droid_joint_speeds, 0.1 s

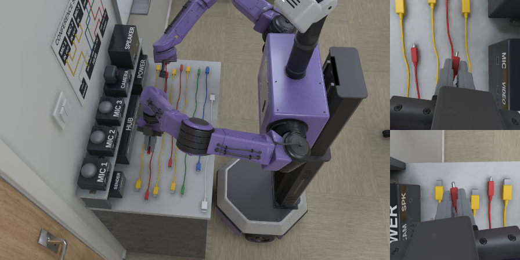R joints 110 46 52 103 45 101 -73, 519 -323 71, 10 -47 -88, -99 -15 -3, 11. L joints 111 6 49 84 71 97 -64, 534 117 75, 11 48 -87, 98 -22 1, 11. Torso joints 722. Base. Camera 308 730 1271, 4 -50 -86, -100 -6 -1

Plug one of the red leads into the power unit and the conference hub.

[0.27, 0.38, 0.01, 0.50, -0.16, -0.13, -0.41, 1.00, 0.30, 0.08, 0.12, 0.49, -0.08, -0.13, -0.22, 1.00, 0.003, 0.000, 0.000, 0.00]
